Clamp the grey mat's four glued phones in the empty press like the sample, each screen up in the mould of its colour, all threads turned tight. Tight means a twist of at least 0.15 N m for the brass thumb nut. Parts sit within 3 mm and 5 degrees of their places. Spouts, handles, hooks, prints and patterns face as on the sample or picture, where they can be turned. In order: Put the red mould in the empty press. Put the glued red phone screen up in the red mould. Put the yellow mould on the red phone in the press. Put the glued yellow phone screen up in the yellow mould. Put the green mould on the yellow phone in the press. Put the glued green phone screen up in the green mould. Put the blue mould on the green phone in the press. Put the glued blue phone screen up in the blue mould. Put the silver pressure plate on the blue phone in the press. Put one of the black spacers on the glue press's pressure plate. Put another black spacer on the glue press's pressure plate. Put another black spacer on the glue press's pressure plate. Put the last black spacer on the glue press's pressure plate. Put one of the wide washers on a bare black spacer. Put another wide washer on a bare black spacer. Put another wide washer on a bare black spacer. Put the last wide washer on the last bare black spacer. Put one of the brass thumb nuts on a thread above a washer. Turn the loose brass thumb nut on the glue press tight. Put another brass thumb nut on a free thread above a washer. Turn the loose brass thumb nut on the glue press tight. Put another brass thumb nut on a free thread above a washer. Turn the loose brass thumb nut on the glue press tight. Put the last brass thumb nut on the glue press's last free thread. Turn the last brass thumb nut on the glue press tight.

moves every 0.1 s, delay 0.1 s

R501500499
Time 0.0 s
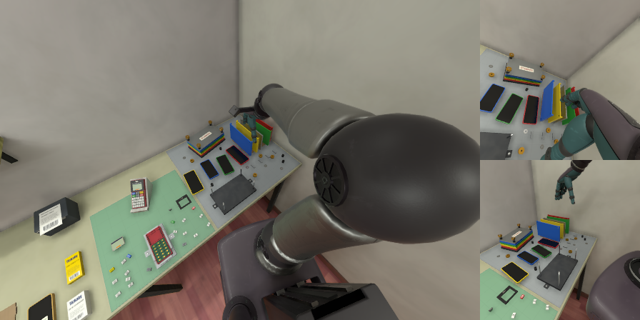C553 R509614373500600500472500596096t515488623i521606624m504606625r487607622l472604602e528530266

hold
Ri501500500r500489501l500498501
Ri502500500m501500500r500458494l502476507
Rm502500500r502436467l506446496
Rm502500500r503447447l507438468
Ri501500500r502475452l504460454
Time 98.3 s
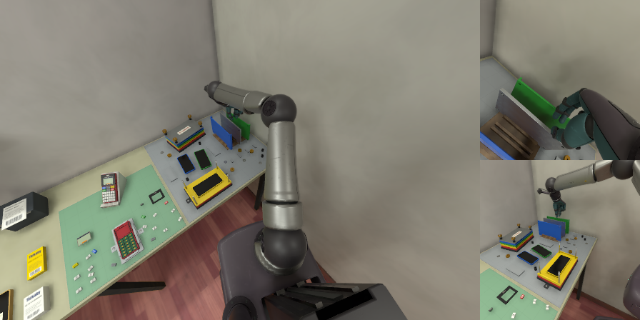C553 R492645440500600499570501571012t515533624i524560626m506560625r490540566l479539559e524576346

R511515527
R505512511
hold
hold
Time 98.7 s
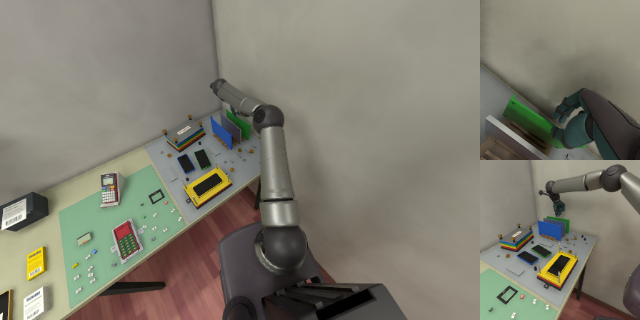C553 R495649447500600500572500569012t515533624i524560626m506560625r490540566l479539559e521584350

R500500499
hold
hold
hold
R500499499
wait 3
R500505498
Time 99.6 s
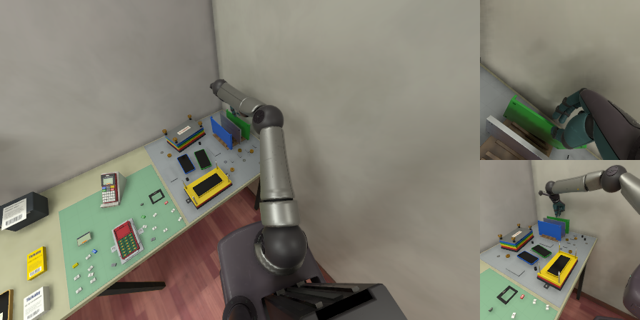C553 R495649447500600500572500569012t515533624i524560626m506560625r490540566l479539559e521584350

R500511498499501500500
R501517498
R501519499
R501517499
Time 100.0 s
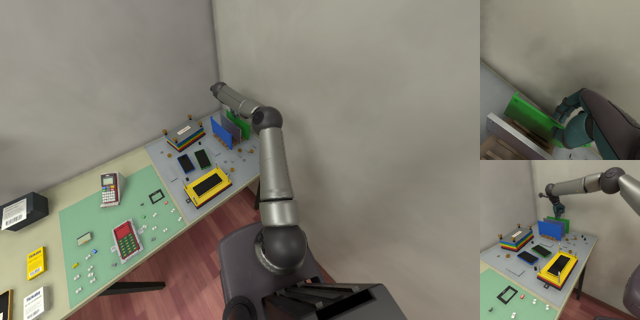C553 R494654447500600499573501569012t515533624i524560626m506560625r490540566l479539559e521586351

R501514499
hold
R501503499
hold
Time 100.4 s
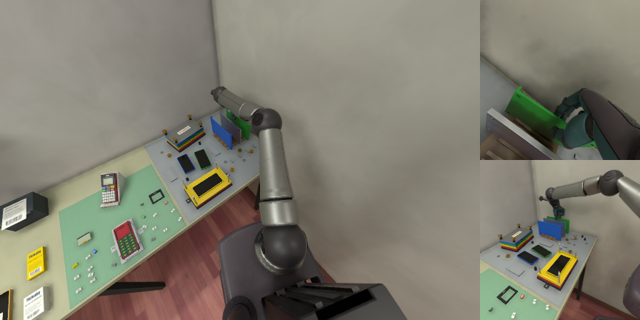C553 R494658447500600499573501569012t515533624i524560626m506560625r490540566l479539559e521588351

hold
hold
Rt500505500i500494500m500495500
hold
Rt500505500i500494500m500495500
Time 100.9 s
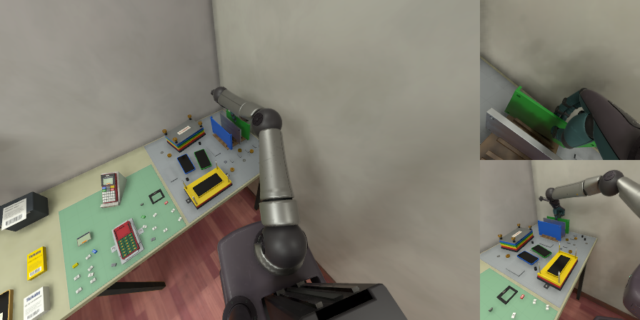C553 R494658447500600499573501569005t515536624i524556626m506557626r490540566l479539559e521588351

Rt500504500i500494500m500494500
Rt500501500i500498500m500499500
Rt500507498i499496498m500497498r500500499l500500499
Rt501514494i498493496m500496496r500500497l500500497
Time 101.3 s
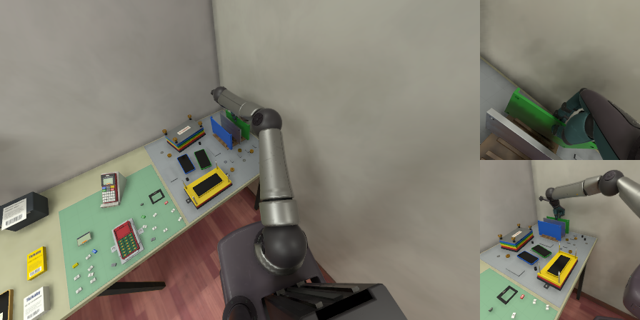C553 R494658447500600499573500568002t515536625i524552626m506554625r490540566l479539559e521588351

Rt502519492i498493496m499493496l501500497
R501498499t502518493m499494497r500500497
R501492499t502518494i498490496m499492497r500500497l501501498
R501484499l500500498
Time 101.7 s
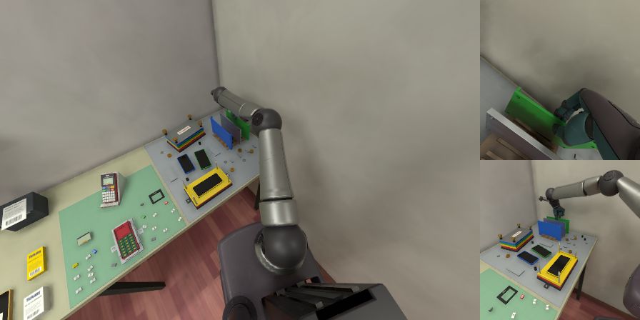C553 R495658447500600499573501568000t515539624i524554626m506554625r490540562l479539556e521588351

R502466497501500500500r500500497l500500498
R503449496r500500497l500500498
R505433493
R505427491501499500500r500501497l500501498
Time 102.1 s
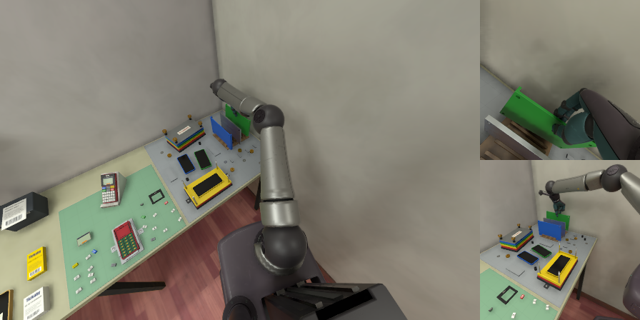C553 R495643446500600500573500568000t515539624i525553626m506554625r490540559l479540553e522581348

R499426486506495500500
R490433482513490499500
R478452478521485498500r499501499l500501499
R469472475527481498500
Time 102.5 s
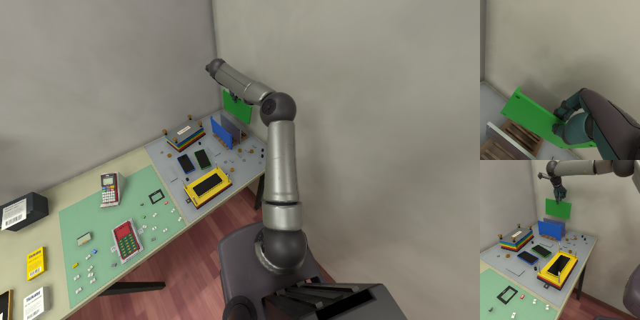C553 R492619442501599514566489575000t515539624i525553626m506554625r490541557l478541552e527565339

R462488473531477498500
R458495472533475498500r500502499l500501499
R454499470534473498500
R451502469534473498500e493487485
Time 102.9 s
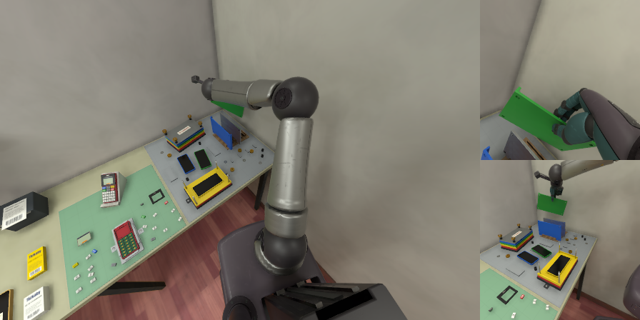C553 R478615435495586551542455579000t515539624i525553626m506554625r490543556l478542551e528551326

R446504469534473498500e492501501
R441505469534473498500e490514516
R436505469534474499500
R434505469533474499500
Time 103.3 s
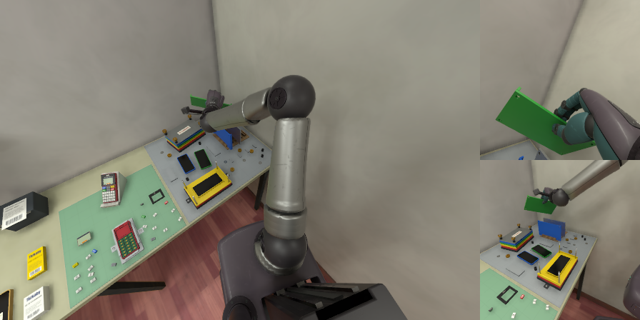C553 R457617425477560577516424564000t515539624i525553626m506554626r490543556l478542551e525553329

R434506470531476500500i496489496
R435508471530477499500
R435509472529478499500
R435509473528479499500
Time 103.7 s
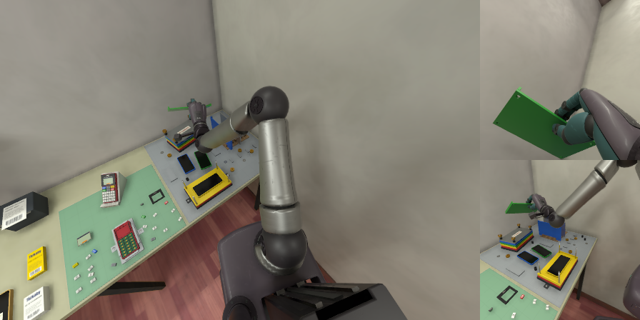C553 R433618415455530584500406534000t514539624i523553626m506554626r490543556l478542551e514566339

R442508476524481499500e465541518
R454506481520485499500
R471504487513490500500
R487501493507495500500
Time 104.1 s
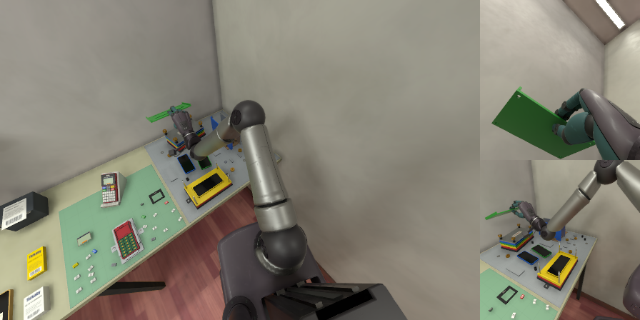C553 R414621408439511579495401509000t514539624i523553626m506554626r490543556l478542551e504577343

hold
Rt504517493m500491495
hold
hold
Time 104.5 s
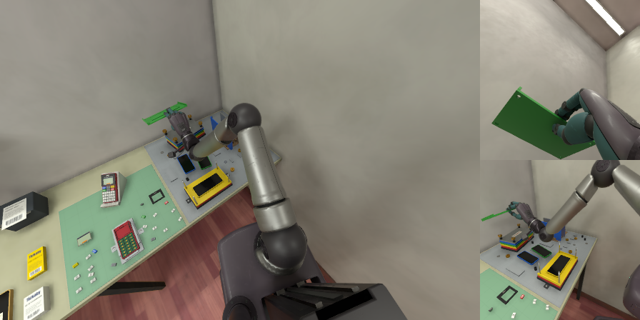C553 R413621408438509578494400507000t515539624i523553626m506554626r490543556l478542551e503578344

hold
hold
R502498501
hold
hold
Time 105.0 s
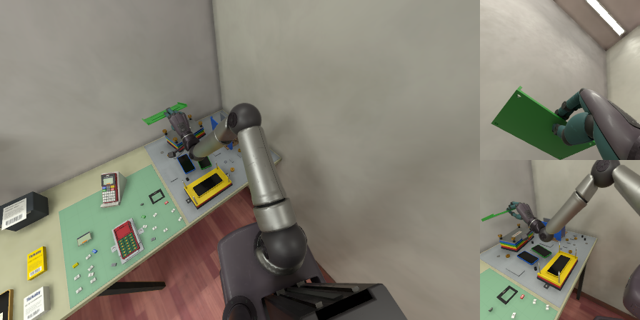C553 R413621408438509578494400507000t515539624i523553626m507554626r490543556l478542551e503578344

R502498499
hold
hold
B499500500
B494498500
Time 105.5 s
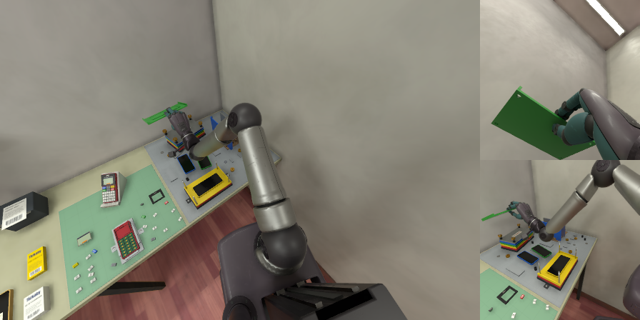C553 R413621408438509578494400507000t515539624i523553626m507554626r490543556l478542551e503578344

B485494500
R503497498501500501500 B475491500
B466488500
B457484500
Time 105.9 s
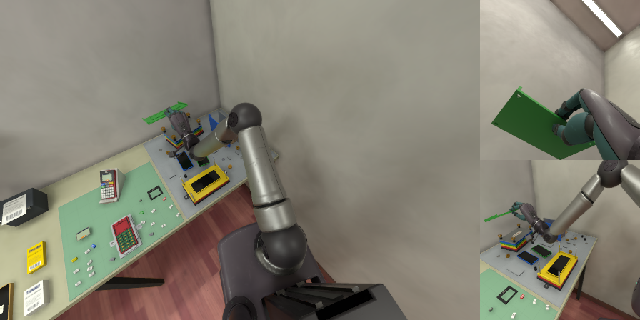C553 R414620408438508578495400507000t515539624i523553626m507554626r490543556l478542551e503578343

B450482500
B445480500
B442479500
B439477500
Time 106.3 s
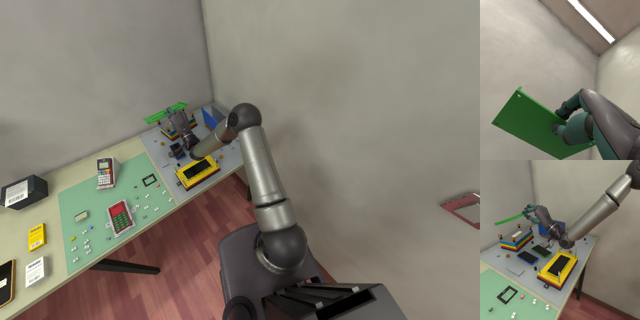C553 R414620408438508578495400507000t515539624i523553626m507554626r490543556l478542551e503578344

B438477500
R501499499 B439477500
B441479499
B445480499
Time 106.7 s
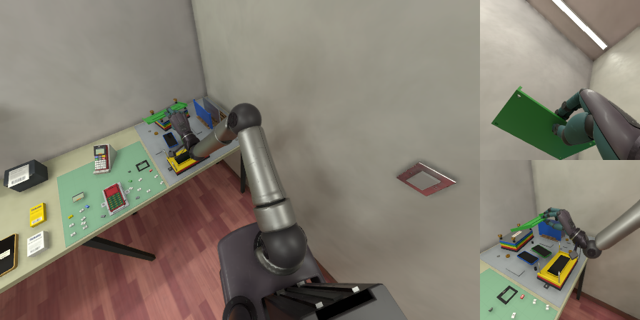C553 R413620408438508578495400507000t515539624i523553626m507554626r490543556l478542551e502578344

B450482500
B456484501
B464487500
B473490500
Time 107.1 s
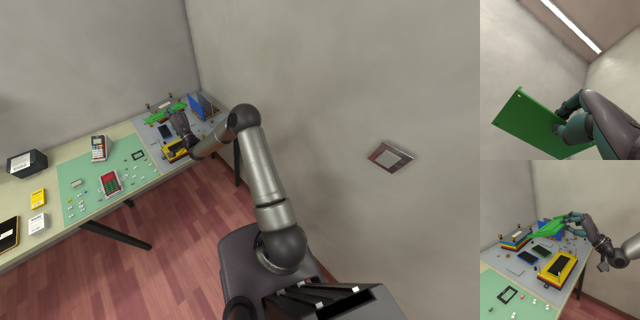C553 R413620409438508578495400507000t515539624i523553626m507554626r490543556l478542551e502579345

B483493500
B492497500
hold
hold
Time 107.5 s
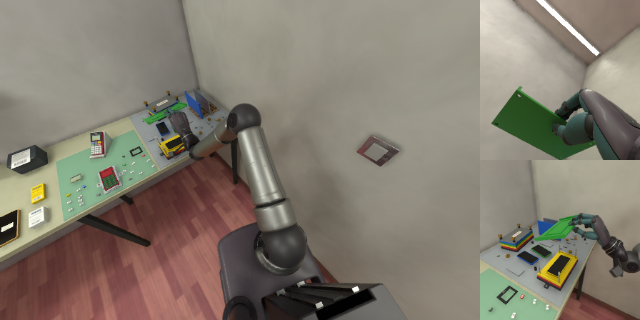C553 R413621408438509578495400507000t515539624i523553626m507554626r490543556l478542551e502579344

Rt504517494m499490495
hold
hold
hold
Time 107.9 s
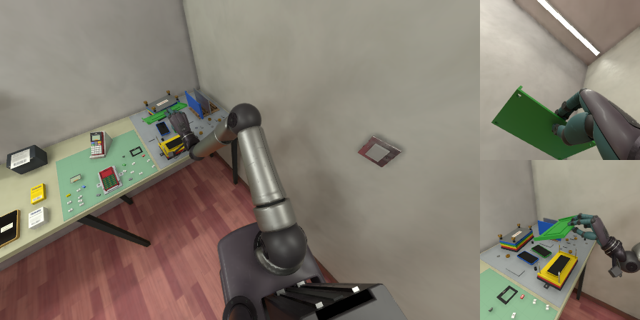C553 R413620408438508578495400507000t515539624i523553626m507554625r490543556l478542551e503578344

hold
R501509499502501502500
R501521500504501504500
R500538501507502506500
R500548502509502508500
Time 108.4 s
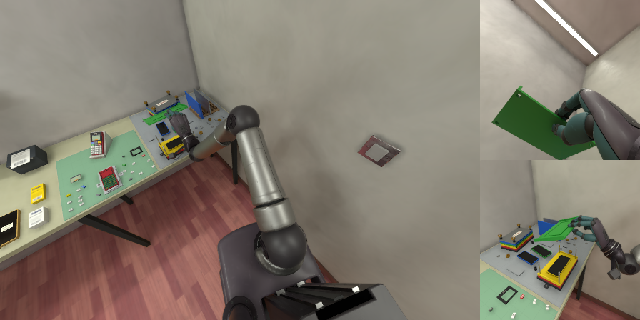C553 R413625408438505579497400504000t515539624i523553626m507554625r490543556l478542551e500586346

R499556501510503510500
R499557500511503510500
R500554500509503509500
R501548500507502507500
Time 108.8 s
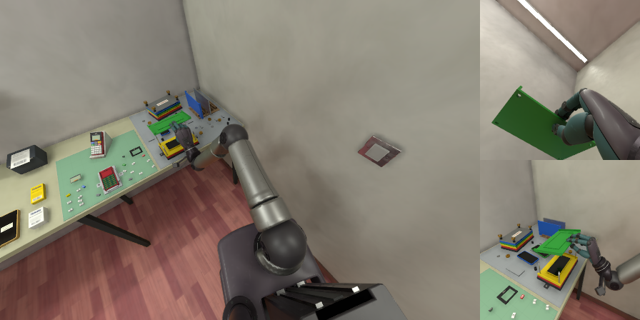C553 R413644409441488580508401492000t515539624i523553626m507554625r490543556l478542551e491612349

R501536499
R501524499
R501512499
hold
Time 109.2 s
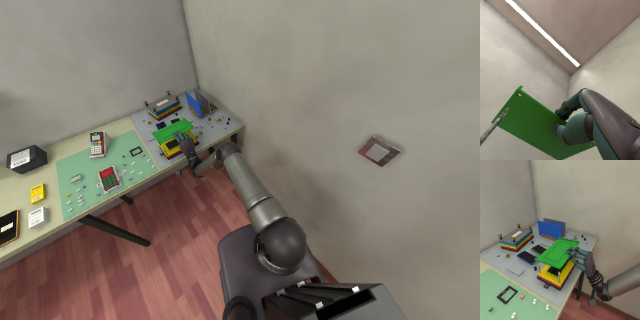C553 R413656409443482580513402487000t515539624i523553626m507554625r490543556l478542551e488624347

Rt504517494i498490496
hold
hold
hold
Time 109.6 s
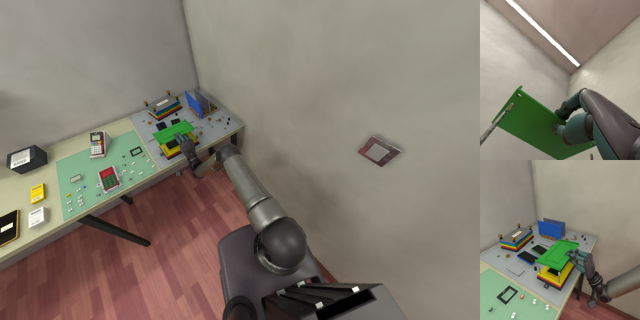C553 R412657409443482580513402487000t515539624i523553626m507554625r490543556l478542551e488625347

hold
R501500500501501500500
R501501500
R501504500
R501504500
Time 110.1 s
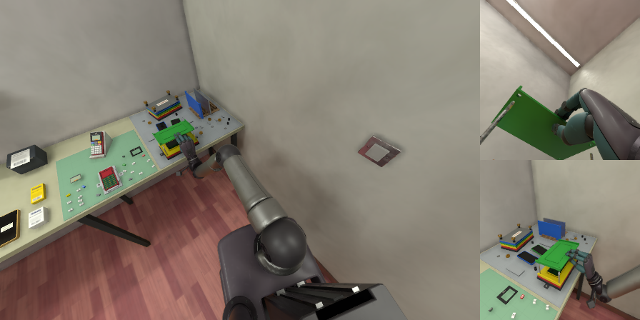C553 R412658410444482581512402487000t516539624i524553626m507554625r490543556l478542551e488626347

R501505499
R502505499
R502506499
R502506499
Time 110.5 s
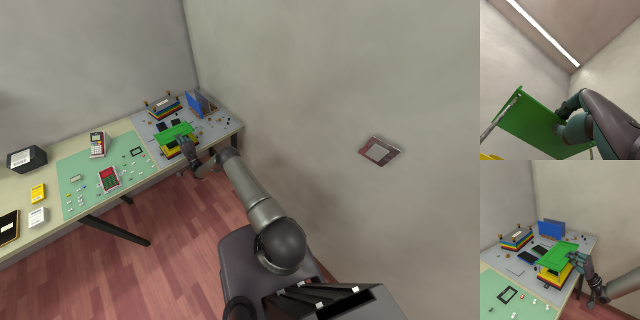C553 R413660410444482581512402487000t516539624i524553626m507554625r490543556l478542551e488628346

R501505499
R501505499
hold
hold
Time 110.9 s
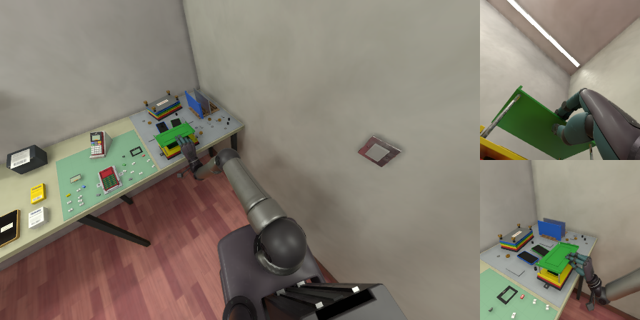C553 R412663409444482581512402487000t516539624i524553626m507554625r490543556l478542551e487630346

hold
hold
R501501500496500497500t503514496i499492497
R501504500491500493500t503512496i499493497m498492495
R502506499485499489500t503511497m498492496
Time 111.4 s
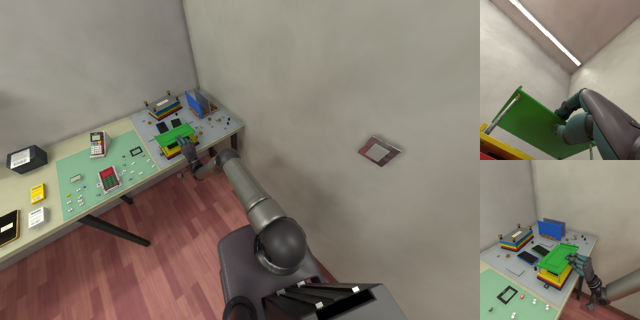C553 R412664410443488581509401491000t516538624i525553626m507554625r490543556l478542551e488628347

R502508499482499487500i498494497m499493496
R502509499480499486500t503510497i498494498m500494497
R501509499480500486500
R501511500480500486500t502510497e514469505
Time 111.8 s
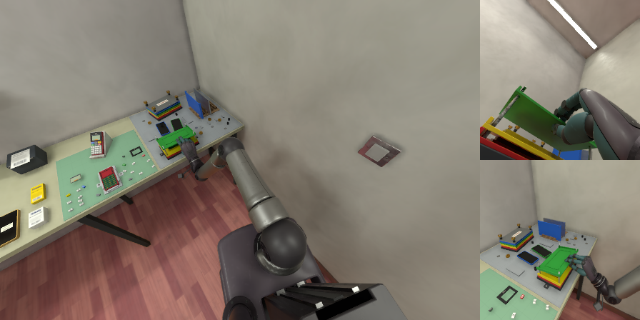C553 R412668410443516580493401514000t516538625i524553626m506553625r490543556l478542551e492614349

R501512500481499487500t502509497
R501511500484499489500m499495498
R501509499487499491500i499495498
Rm500496498
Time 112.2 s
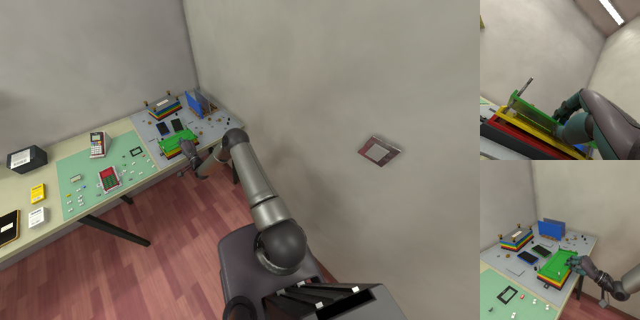C553 R412674410446540574479408534001t516536625i524552626m506552625r490543556l478542551e496606350

R501502499496500497500i499497499m500497499
hold
hold
hold
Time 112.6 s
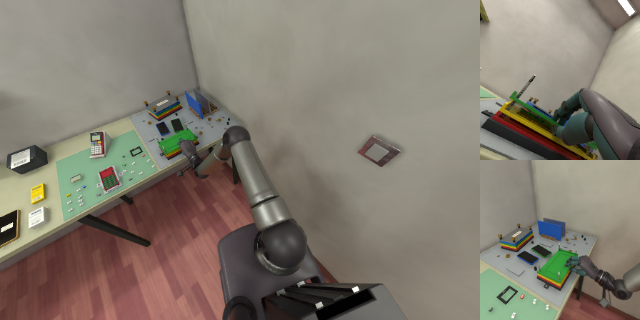C553 R412674410447543573477410537002t516536625i524552626m506553625r490543556l478542551e496605350

R502499499497500498500t501509498i499498499m500497499
R503499498495500496500t500503500i500499500m500499500
R505498495493500495500t500499500i500501500m500501500
R507498493493500495500t500497500i500503500m500503500
R508498491493500495500t500495499i500504499m500504499
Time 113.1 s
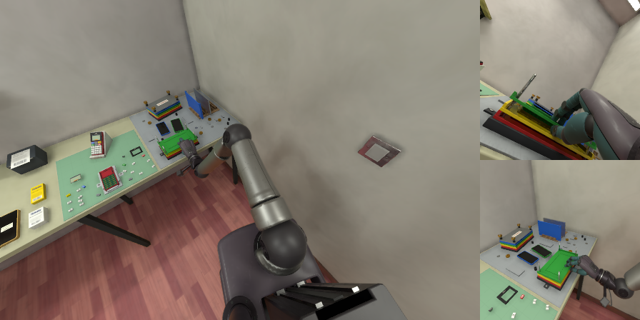C553 R413675409449549570473413541006t516534626i524555627m506555626r490543556l478542551e498600350

R509498489493500495500i500507499m500506499r500498504l500498503
R510498488493500495500t499495499i500506499r500499503l501497505
R511496487492500495500i500504500m500502500r500498507l501498506
R512487487491500494500t499501499r500500504
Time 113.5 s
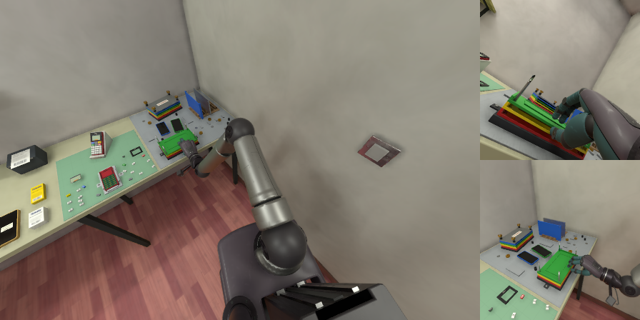C553 R416675405452558566468419549016t516530625i524561625m506561625r490542559l478540554e500593349

R512475487490502494500t499503500i500499500r500500504l500500504
R509461489485512496500r500500502l500499502e511452483
R506452491481523499500r500500502l500500502e505449476
R504453493478532502500t500501500l501500501e496455473
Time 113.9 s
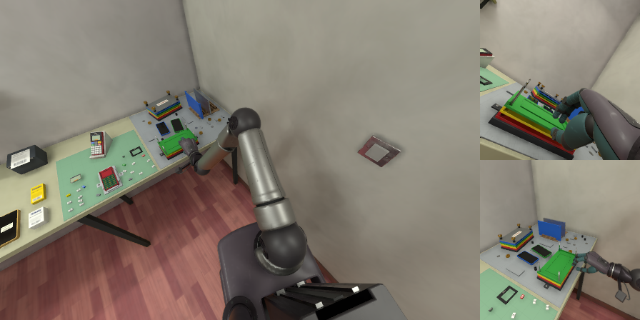C553 R420666401461570560468429563013t515532624i524560625m506560625r490541564l478539558e504577344

R504459493477537503500r500500502e487466474
R506468493476541504500r500499501e483479480
R511477491475545505500r500499501e482493488
R517486489473548505500
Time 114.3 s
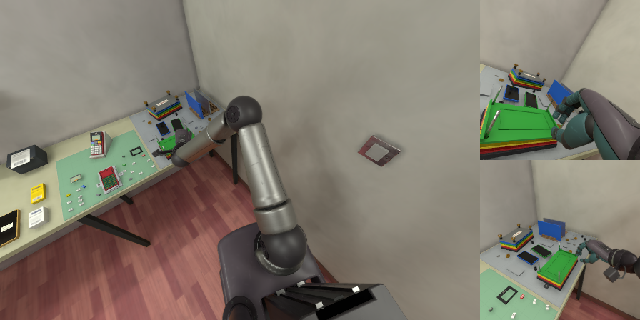C553 R423653399483584551506449586013t515533624i524560625m506560625r490541565l479539559e500568336

R522493486472550505500
R526497483472551505500
R531500480472551505500
R532500480475547505500
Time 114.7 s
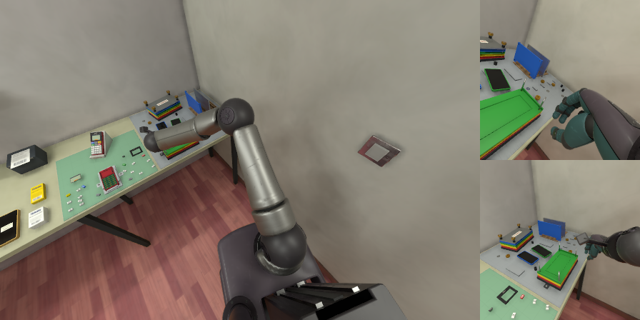C553 R431650393499597525560480578013t515533624i524560625m506560625r490540566l479539559e495572337

R530500483479538504500
R523499488485527502500
R514499493491515501500
hold
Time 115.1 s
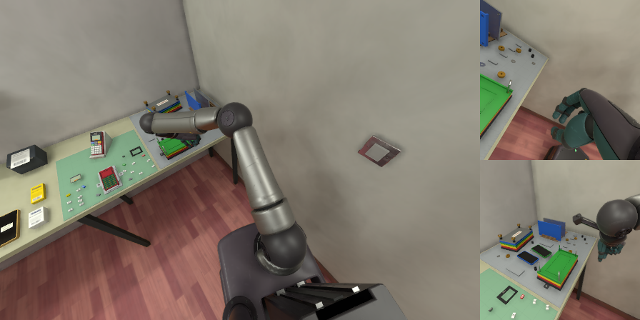C553 R440651387500600502588499548013t515533624i524560625m506560625r490540566l479539559e496575340

hold
hold
hold
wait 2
R502500500
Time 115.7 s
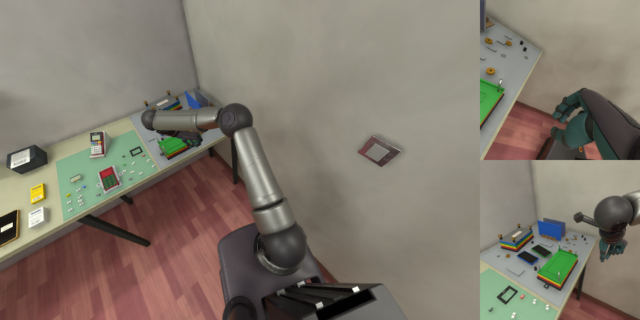C553 R440651386500600500589500545013t515533624i524560625m506560625r490540566l479539559e496576340

hold
hold
R501500499
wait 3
B505501500
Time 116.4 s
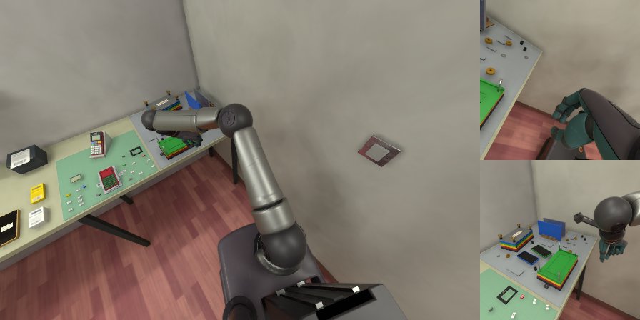C553 R440651386500600500589500545013t515533624i524560625m506560625r490540566l479539559e496576340

B514504500
B524507500
B534510501
B542512501
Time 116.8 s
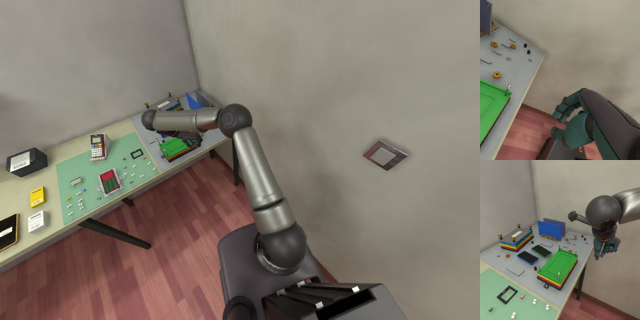C553 R440651387500600500589500545013t515533624i524560625m506560625r490540566l479539559e495576341

B549514501
B554516500
B559517500
B561517501
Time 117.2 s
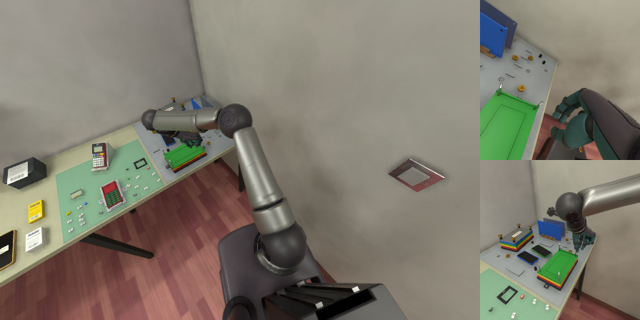C553 R440651387500600500589500545013t515533624i524560625m506560625r490540566l479539559e496576340

B562517501
B560517501
B558517501
B553516501
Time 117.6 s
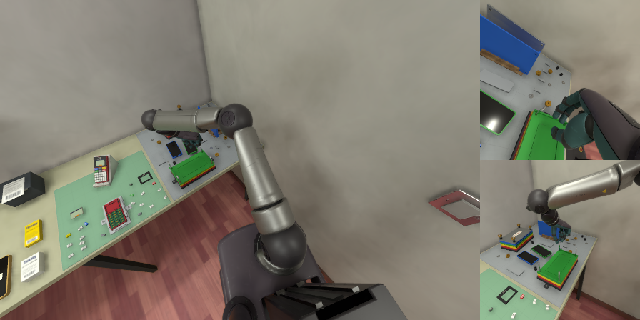C553 R440651386500600500589500545013t515533624i524560625m506560625r490540566l479539559e496576340

B547514500
B540511500
B532508500
B522506500
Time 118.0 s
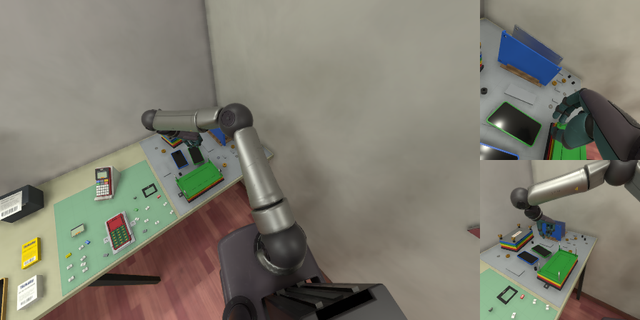C553 R441651386500600499589500545013t515533624i524560625m506560625r490540566l479539559e497576339

B512504500
hold
hold
hold
